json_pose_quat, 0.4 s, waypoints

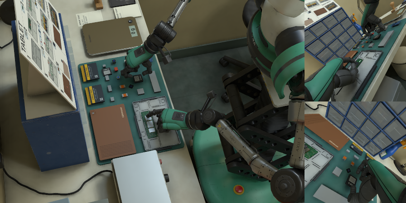R 480 -142 27, -1 0 -100, 100 8 -1, 22, tips 17 21 107, 17 72 108, 6 43 74, -10 40 66, -22 39 59. L 418 72 4, 31 -15 -94, -85 40 -34, 0, tips 32 -78 94, 29 -109 122, 5 -41 64, -10 -38 59, -22 -37 55. Base. Camera 604 914 1370, -10 -57 -82, -99 15 1
{"right": {"position": [0.480, -0.142, 0.027], "rotation": [0.002, -0.676, -0.736, 0.002], "gripper": 0.022, "thumb": [0.017, 0.021, 0.107], "index": [0.017, 0.072, 0.108], "middle": [0.006, 0.043, 0.074], "ring": [-0.010, 0.040, 0.066], "little": [-0.022, 0.039, 0.059]}, "left": {"position": [0.418, 0.072, 0.004], "rotation": [0.091, -0.527, 0.832, -0.147], "gripper": 0.000, "thumb": [0.032, -0.078, 0.094], "index": [0.029, -0.109, 0.122], "middle": [0.005, -0.041, 0.064], "ring": [-0.010, -0.038, 0.059], "little": [-0.022, -0.037, 0.055]}, "base": [0.000, 0.000, 0.000]}

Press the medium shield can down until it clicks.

{"right": {"position": [0.480, -0.142, 0.028], "thumb": [0.017, 0.021, 0.106], "middle": [0.006, 0.043, 0.075], "little": [-0.021, 0.039, 0.059]}, "left": {"position": [0.414, 0.075, 0.027], "rotation": [0.028, -0.535, 0.843, -0.042], "index": [0.029, -0.110, 0.122], "ring": [-0.010, -0.037, 0.059], "little": [-0.021, -0.037, 0.055]}}
